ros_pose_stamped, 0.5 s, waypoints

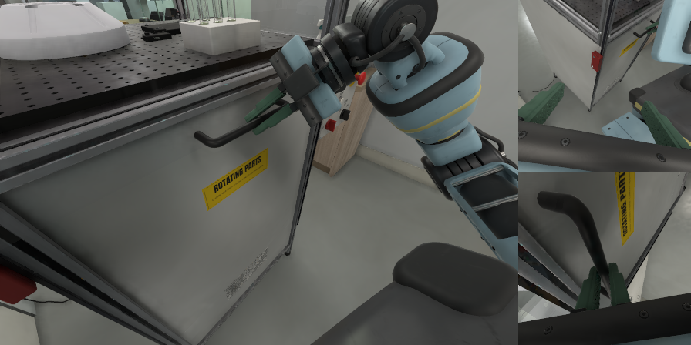R 497 -185 1026, 41 64 -66, -70 -24 -67, 14. L 197 310 1245, 61 -47 -64, -61 -79 -1, 110. Base. Head -29 42. Camera 224 -41 1194, 65 -35 -67, -48 -88 0
right_pose: {position: {x: 0.4970, y: -0.1850, z: 1.0261}, orientation: {x: -0.787, y: 0.458, z: -0.018, w: 0.414}}
right_gripper: {position: 0.0138}
left_pose: {position: {x: 0.1967, y: 0.3096, z: 1.2454}, orientation: {x: 0.856, y: -0.294, z: 0.404, w: 0.135}}
left_gripper: {position: 0.1100}
base: {forward: 0.0000, left: 0.0000, turn_left: 0.000}
head: {pan: -0.498, tilt: 0.740}

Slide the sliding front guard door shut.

right_pose: {position: {x: 0.4966, y: -0.1835, z: 1.0227}, orientation: {x: -0.786, y: 0.456, z: -0.021, w: 0.416}}
right_gripper: {position: 0.0299}
left_pose: {position: {x: 0.1959, y: 0.3106, z: 1.2454}, orientation: {x: 0.855, y: -0.294, z: 0.404, w: 0.136}}
base: {forward: 0.0002, left: 0.0001, turn_left: 0.000}
